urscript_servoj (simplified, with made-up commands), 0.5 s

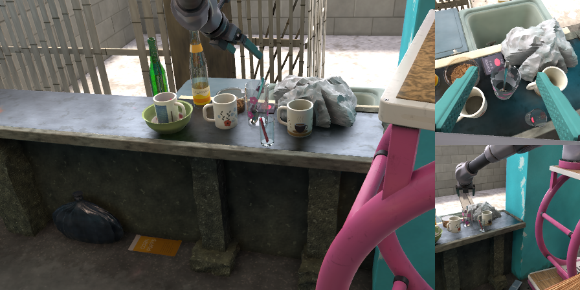R joints -27 91 -61 88 -135 -39 89, 793 -379 248, -12 -72 -68, -99 17 0, 80. Camera 255 625 654, 47 -71 -52, -86 -50 -9
servoj([-0.4743, 1.5910, -1.0648, 1.5318, -2.3563, -0.6871, 1.5550])
rq_move(1)

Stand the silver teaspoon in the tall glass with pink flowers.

halt
